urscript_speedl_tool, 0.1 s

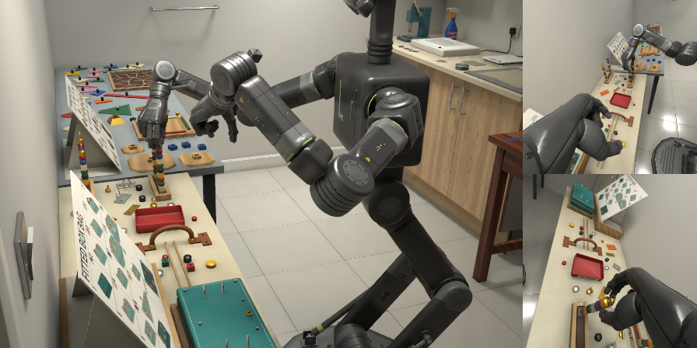R -313 640 1669, 0 100 0, -23 0 -97, 28, tips 15 25 124, 24 68 125, 7 68 125, -10 40 66, -22 39 59. L -87 451 1235, 23 92 32, 84 -2 -54, 29, tips 15 -16 124, 15 -78 125, 6 -44 74, -10 -41 66, -22 -39 59. Base. Camera 826, 0 41 91, 100 -1 0

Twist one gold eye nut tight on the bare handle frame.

speedl(in_tool([0.000, 0.000, 0.000, 0.00, 0.00, 0.00]), a=5) # right
rq_move(187) # right
set_thumb([-0.001, 0.029, 0.000]) # right
set_index([0.000, -0.020, 0.000]) # right
set_middle([0.000, -0.024, 0.000]) # right
set_ring([0.000, 0.000, 0.000]) # right
set_little([0.000, 0.000, 0.000]) # right
speedl(in_tool([0.000, 0.000, 0.000, 0.00, 0.00, 0.00]), a=5) # left
rq_move(177) # left
set_thumb([0.000, 0.000, 0.000]) # left
set_index([0.000, 0.000, 0.000]) # left
set_middle([0.000, 0.000, 0.000]) # left
set_ring([0.000, 0.000, 0.000]) # left
set_little([0.000, 0.000, 0.000]) # left
set_base([0.000, 0.000, 0.00])
